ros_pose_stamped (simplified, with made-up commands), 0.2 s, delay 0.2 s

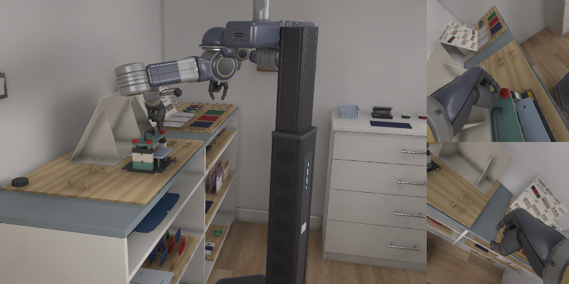R 388 -301 213, -1 0 -100, 94 34 -1, 17, tips 15 25 124, 15 69 125, 6 43 74, -10 40 66, -22 39 60. L 410 111 138, 2 0 -100, -46 89 -1, 0, tips 12 -53 116, 16 -56 124, 7 -45 62, -10 -42 56, -22 -42 51. Base. Camera -665 1453 569, 50 -82 -27, -85 -53 1
right_pose: {position: {x: 0.3884, y: -0.3007, z: 0.2127}, orientation: {x: -0.573, y: -0.819, z: 0.004, w: 0.002}}
right_gripper: {position: 0.0166}
right_thumb: {thumb_x: 0.0148, thumb_y: 0.0245, thumb_z: 0.1240}
right_index: {index_x: 0.0154, index_y: 0.0690, index_z: 0.1253}
right_middle: {middle_x: 0.0062, middle_y: 0.0433, middle_z: 0.0740}
right_ring: {ring_x: -0.0099, ring_y: 0.0400, ring_z: 0.0662}
right_little: {little_x: -0.0215, little_y: 0.0388, little_z: 0.0596}
left_pose: {position: {x: 0.4102, y: 0.1113, z: 0.1376}, orientation: {x: -0.238, y: 0.971, z: -0.004, w: 0.007}}
left_gripper: {position: 0.0000}
left_thumb: {thumb_x: 0.0120, thumb_y: -0.0526, thumb_z: 0.1161}
left_index: {index_x: 0.0162, index_y: -0.0562, index_z: 0.1238}
left_middle: {middle_x: 0.0066, middle_y: -0.0452, middle_z: 0.0624}
left_ring: {ring_x: -0.0098, ring_y: -0.0424, ring_z: 0.0560}
left_little: {little_x: -0.0221, little_y: -0.0418, little_z: 0.0508}
base: {forward: 0.0000, left: 0.0000, turn_left: 0.000}

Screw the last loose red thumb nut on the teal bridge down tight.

right_pose: {position: {x: 0.3869, y: -0.2998, z: 0.2135}, orientation: {x: -0.573, y: -0.819, z: 0.005, w: 0.002}}
right_gripper: {position: 0.0164}
right_thumb: {thumb_x: 0.0143, thumb_y: 0.0243, thumb_z: 0.1240}
right_index: {index_x: 0.0154, index_y: 0.0687, index_z: 0.1252}
right_middle: {middle_x: 0.0066, middle_y: 0.0432, middle_z: 0.0741}
right_ring: {ring_x: -0.0100, ring_y: 0.0400, ring_z: 0.0656}
right_little: {little_x: -0.0213, little_y: 0.0387, little_z: 0.0597}
left_pose: {position: {x: 0.4044, y: 0.1143, z: 0.1373}, orientation: {x: -0.238, y: 0.971, z: 0.000, w: 0.003}}
left_gripper: {position: 0.0212}
left_thumb: {thumb_x: 0.0145, thumb_y: -0.0194, thumb_z: 0.1234}
left_index: {index_x: 0.0163, index_y: -0.0729, index_z: 0.1270}
left_middle: {middle_x: 0.0066, middle_y: -0.0432, middle_z: 0.0728}
left_ring: {ring_x: -0.0098, ring_y: -0.0404, ring_z: 0.0622}
left_little: {little_x: -0.0220, little_y: -0.0395, little_z: 0.0560}
base: {forward: -0.0001, left: 0.0002, turn_left: 0.001}
